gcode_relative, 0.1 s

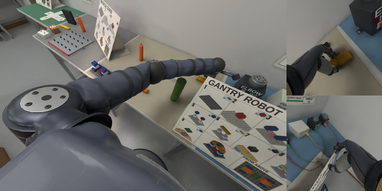R 484 -259 327, -2 -1 -100, 20 -98 0, 46, tips 15 16 124, 23 77 125, 6 77 126, -10 40 66, -22 39 60. L 729 -7 18, 0 0 -100, -100 2 0, 30, tips 15 -25 125, 24 -70 126, 6 -70 126, -10 -41 66, -21 -39 60. Base. Head 37 56. Camera 107 42 556, 44 33 -83, 60 -80 0

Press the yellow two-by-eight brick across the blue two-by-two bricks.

T2 G91 G1 X0.0 Y0.0 Z0.0 A0.0 B0.0 C0.0 S14.0
T2 M100 (middle) 0.0 -1.3 -0.5
